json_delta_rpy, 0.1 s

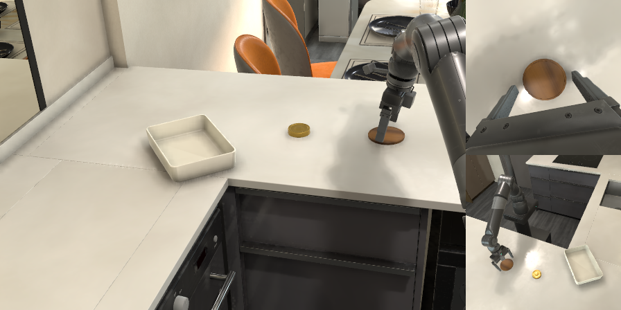R 331 -620 30, 20 -3 -98, -17 -99 0, 110. Camera 180 960 850, 30 -82 -49, -95 -31 -7

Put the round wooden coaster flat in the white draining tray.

{"arm": {"position": {"x": 0.8, "y": -0.3, "z": -2.2}}}
